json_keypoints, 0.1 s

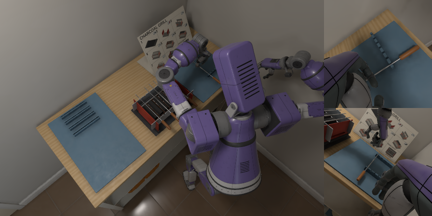R 321 -287 252, 0 0 -100, 82 57 0, 28, tips 15 25 124, 23 69 125, 6 68 125, -10 40 66. L 532 -8 150, -21 29 -93, -46 81 36, 8, tips 18 -31 107, 18 -64 108, 6 -44 74, -10 -40 66. Base. Camera -234 443 1222, 44 -12 -89, -24 -97 1
{"right": {"points": [321.2, -286.6, 372.2, 301.1, -300.6, 252.4, 340.3, -273.1, 252.1], "thumb": [14.7, 25.4, 124.3], "index": [23.5, 68.6, 125.0], "middle": [6.2, 68.1, 125.0], "ring": [-9.9, 40.1, 65.6]}, "left": {"points": [556.5, -42.9, 262.3, 525.2, 3.7, 155.3, 538.2, -19.2, 145.2], "thumb": [17.7, -30.8, 106.7], "index": [17.6, -63.9, 107.7], "middle": [6.4, -44.0, 73.6], "ring": [-9.8, -40.4, 65.6]}, "base": [0.0, 0.0, 0.000]}

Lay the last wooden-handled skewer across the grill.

{"right": {"points": [321.2, -286.9, 372.3, 301.1, -300.7, 252.4, 340.4, -273.2, 252.2], "thumb": [14.8, 25.2, 124.4], "middle": [6.2, 68.5, 125.1], "ring": [-9.8, 40.1, 65.7]}, "left": {"points": [581.3, -83.7, 241.6, 552.5, -36.6, 134.2, 565.6, -59.7, 124.2], "thumb": [17.7, -30.7, 106.7], "index": [17.5, -63.7, 107.6], "middle": [6.4, -44.1, 74.0], "ring": [-9.8, -40.7, 66.0]}, "base": [0.0, -0.1, 0.000]}
